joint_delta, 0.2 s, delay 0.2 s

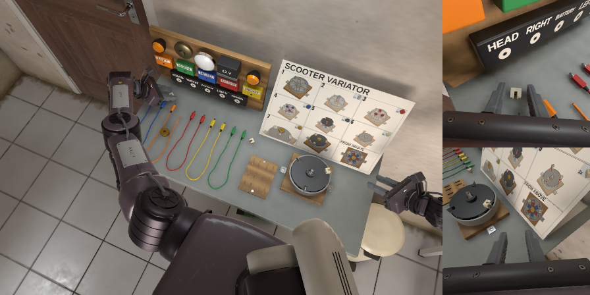R joints 79 67 -107 95 -23 22 -122, 540 -206 118, 32 68 -66, 91 -42 0, 29. L joints 50 56 -73 20 -40 52 -147, 541 594 26, 61 -40 -68, -54 -84 0, 35. Torso joints 795. Base. Camera 28 48 1093, 35 22 -91, 50 -86 -1

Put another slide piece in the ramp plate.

L501500499499501501501476 B500500500
